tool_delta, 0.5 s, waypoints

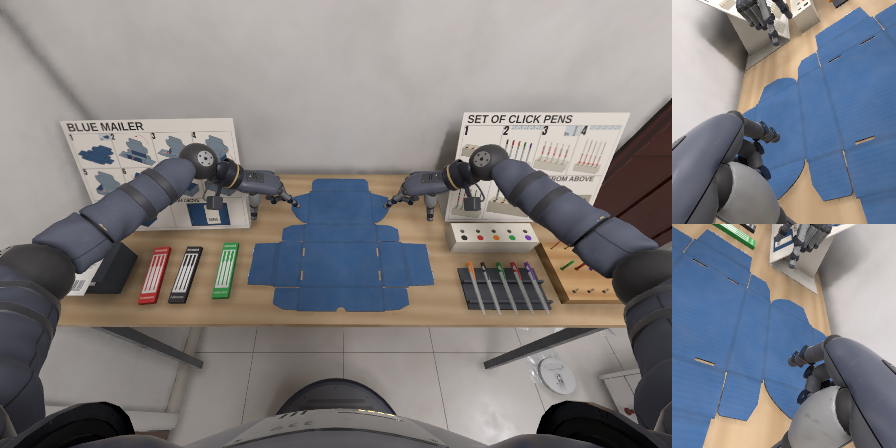R 189 572 451, -10 100 2, -95 -10 28, 72, tips 15 -12 123, 16 105 124, 6 43 74, -10 40 66, -21 39 60. L -157 571 454, 10 99 3, -96 10 -26, 72, tips 15 12 123, 16 -106 124, 6 -43 74, -10 -40 66, -21 -39 60. Base. Head 0 54. Camera 670, 0 81 58, 100 0 0

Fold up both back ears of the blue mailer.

R500507500499499497499t500503501i500498501m500500500r500500500l500500500 L500499501500500500499t500497501i500502501m500500501r500500500l500500500 B500500500
